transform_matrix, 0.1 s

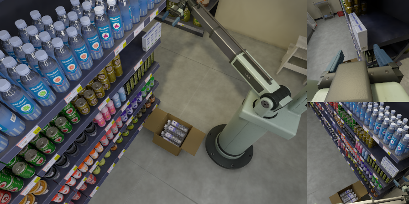R -134 -873 1102, 92 -18 -35, -20 -98 0, 94. Camera 1020 -268 2028, -45 -29 -84, -53 85 -1
matrix: 0.343 -0.196 0.919 -0.134 -0.069 -0.981 -0.184 -0.873 0.937 -0.001 -0.350 1.102; gripper: 0.094

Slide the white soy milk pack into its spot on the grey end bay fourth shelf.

matrix: 0.325 -0.188 0.927 -0.136 -0.064 -0.982 -0.176 -0.889 0.943 -0.002 -0.331 1.102
